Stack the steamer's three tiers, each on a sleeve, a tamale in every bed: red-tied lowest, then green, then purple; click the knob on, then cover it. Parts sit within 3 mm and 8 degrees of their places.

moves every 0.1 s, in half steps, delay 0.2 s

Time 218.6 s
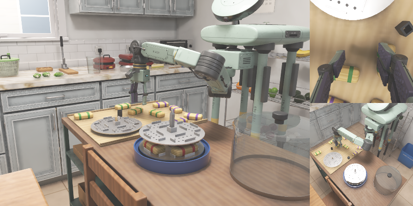C516 R481584568498600496422500562054e552535511

R481518551504494499500
R490510527
hold
hold
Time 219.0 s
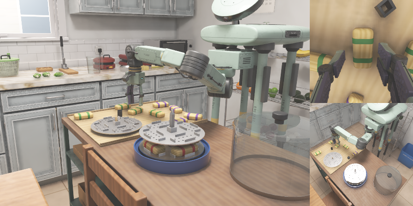C516 R476589583500600499418501558054e538535517

hold
R500518500
R500534500
R500540500
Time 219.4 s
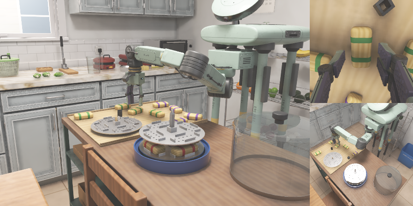C516 R476589583500600500418500558054e538535517

R500534500
R500520500
hold
hold
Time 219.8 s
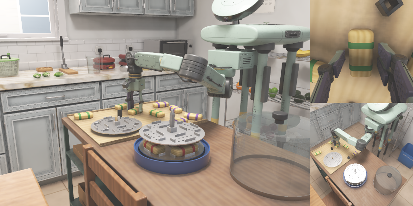C516 R476597583500600500419500558054e537538516

R500500500500500500481
hold
hold
hold
hold
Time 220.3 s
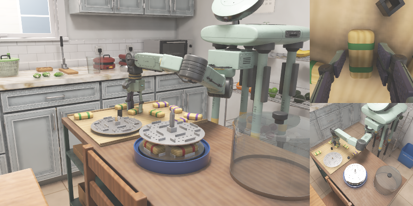C516 R476597583500600500419500558050e537539516

hold
hold
hold
R500478497
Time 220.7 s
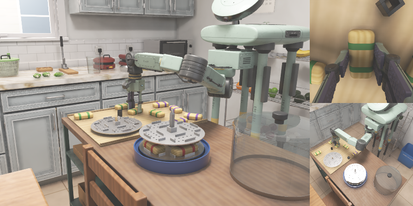C516 R476597583500600500419500558040e537539516

R503456489500502500500
R511450460500504500500
R521460431500508500500
R527468406501510499500e566516461
